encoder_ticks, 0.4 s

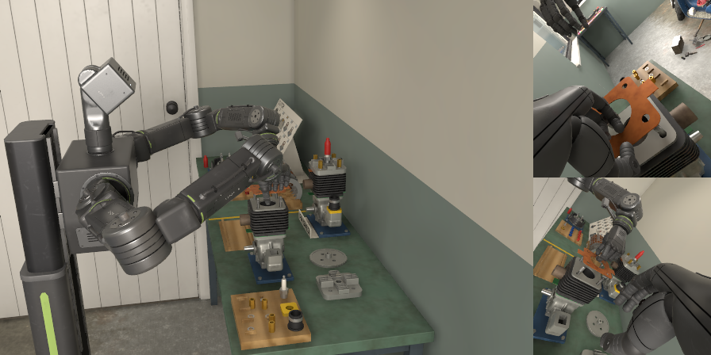R joints 126 76 -104 110 136 -60 -36, 447 -224 311, 12 29 -95, 36 88 31, 34, tips 13 16 104, 18 63 105, 4 62 105, -11 63 102, -23 64 92. L joints 99 38 -85 96 121 -66 -35, 484 35 229, -2 -6 -100, 2 100 -6, 6, tips 15 -25 90, 15 -51 91, 5 -37 57, -8 -35 50, -18 -34 45. Torso joints 621. Base. Camera 230 -1392 776, 17 93 -34, 98 -18 -2
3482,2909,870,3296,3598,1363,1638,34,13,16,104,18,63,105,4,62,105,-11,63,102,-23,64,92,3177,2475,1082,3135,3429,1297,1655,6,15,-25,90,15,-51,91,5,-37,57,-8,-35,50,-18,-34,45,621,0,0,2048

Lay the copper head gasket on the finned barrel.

3482,2908,870,3297,3598,1364,1638,34,12,15,104,18,62,105,4,63,105,-11,63,102,-23,64,92,3171,2479,1084,3141,3425,1305,1653,0,14,-28,89,16,-48,89,5,-37,57,-9,-34,50,-18,-33,46,621,0,0,2048
